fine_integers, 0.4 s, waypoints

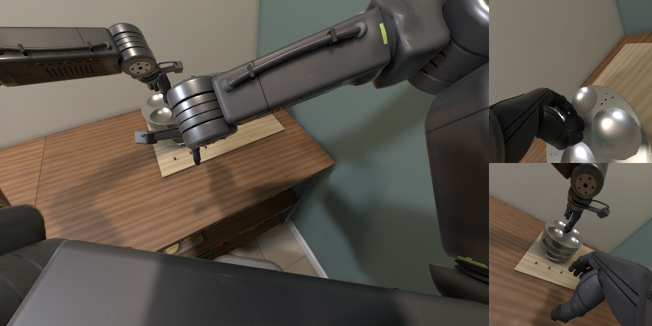R 359 154 184, -6 17 -98, 95 32 0, 64, tips 12 1 105, 18 77 105, 3 77 105, -11 78 102, -23 77 91. L 560 310 155, -1 0 -100, -92 -40 1, 24, tips 12 -21 104, 20 -57 105, 4 -57 105, -8 -34 48, -18 -34 44. Base. Camera 121 11 501, 55 7 -83, 13 -99 0
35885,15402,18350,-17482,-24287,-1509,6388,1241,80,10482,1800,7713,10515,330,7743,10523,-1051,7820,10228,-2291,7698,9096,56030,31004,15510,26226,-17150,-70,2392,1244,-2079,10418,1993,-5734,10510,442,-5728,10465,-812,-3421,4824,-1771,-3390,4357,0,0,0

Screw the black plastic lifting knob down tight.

35979,15405,18327,-17484,-24277,-1493,6465,1222,65,10479,1796,7717,10513,333,7759,10525,-1048,7836,10227,-2338,7881,9043,56004,31119,14899,15626,-27270,-88,931,1563,-4643,9527,1820,-4338,10115,454,-4537,10072,-839,-3512,4755,-1744,-3400,4286,0,5,-5
